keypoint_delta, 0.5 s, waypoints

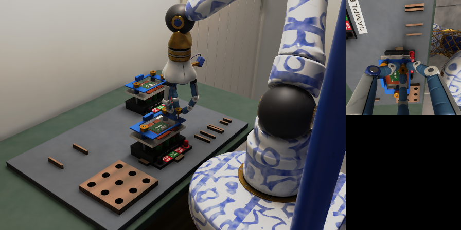R 23 493 928, 0 100 0, 31 0 -95, 17, tips 0 -17 146, 14 8 146, -15 8 146. Base. Camera 630, 1 48 88, 100 -2 0

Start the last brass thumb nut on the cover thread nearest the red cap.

R500510500505501486495501514t500507496i491495495m509494495 B500500500
